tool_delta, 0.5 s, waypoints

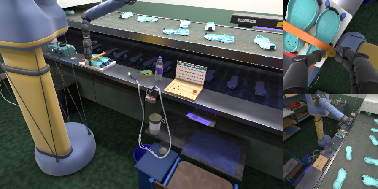R -490 697 1698, -1 100 -1, -9 -1 -100, 27, tips 0 -26 176, 15 24 178, -15 23 178. Base. Camera 1562, 0 55 83, 100 -1 0

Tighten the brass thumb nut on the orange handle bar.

R498501499499501386499t500500500i500500500m500499500 B500500500
